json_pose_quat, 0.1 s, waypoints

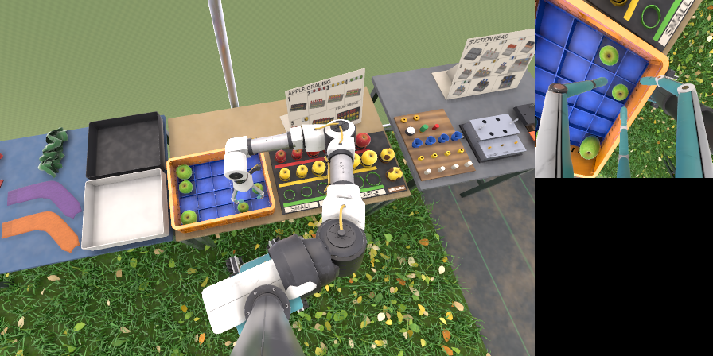R 375 -85 160, -7 -8 -99, -98 21 5, 72, tips 0 -42 200, 37 21 199, -37 21 200. Base. Camera 29 -30 1253, 33 -14 -93, -39 -92 0
{"arm": {"position": [0.375, -0.085, 0.160], "rotation": [0.050, 0.627, -0.778, 0.008], "gripper": 0.072, "thumb": [0.000, -0.042, 0.200], "index": [0.037, 0.021, 0.199], "middle": [-0.037, 0.021, 0.200]}, "base": [0.000, 0.000, 0.000]}

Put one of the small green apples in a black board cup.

{"arm": {"position": [0.372, -0.036, 0.157], "rotation": [0.041, 0.622, -0.782, -0.004], "thumb": [0.000, -0.042, 0.199], "middle": [-0.037, 0.021, 0.199]}}
